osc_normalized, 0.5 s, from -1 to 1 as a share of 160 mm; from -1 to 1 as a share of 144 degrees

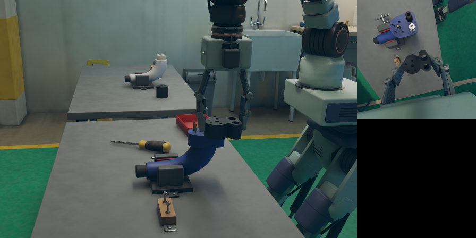R 435 348 200, 0 -1 -100, -100 2 0, 79. Base. Camera 662 1175 476, -15 -94 -30, -99 15 2

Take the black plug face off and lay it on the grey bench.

[-0.029, 0.259, -0.644, 0.000, -0.001, 0.002, 0.00, 0.000, 0.000, 0.000]
